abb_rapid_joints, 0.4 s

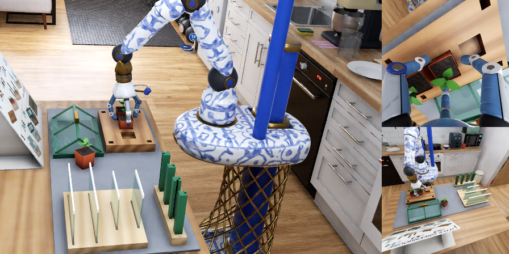R joints -13 23 -26 123 19 45 -58, 405 -42 949, -11 8 -99, 84 53 -5, 70, tips 0 -43 147, 36 21 147, -38 22 147. Torso joints 576. Base. Camera 702 1729 1873, -27 -85 -46, -96 24 12
MoveAbsJ [-13.3,23.0,-26.1,122.6,18.5,44.9,-57.8], vmax, fine, tool0;
g_MoveTo 70.0;
Set_thumb [0.0,-42.6,146.7];
Set_index [36.5,21.4,146.7];
Set_middle [-38.1,22.0,146.6];
Set_torso [576.4];
Set_base [0.0,0.0,0.0];

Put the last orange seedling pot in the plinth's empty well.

MoveAbsJ [-16.1,14.2,-28.4,118.5,11.5,56.4,-51.6], vmax, fine, tool0;
g_MoveTo 70.5;
Set_thumb [0.0,-42.7,146.7];
Set_index [37.4,21.3,146.7];
Set_middle [-38.4,22.1,146.5];
Set_base [0.2,0.0,0.0];
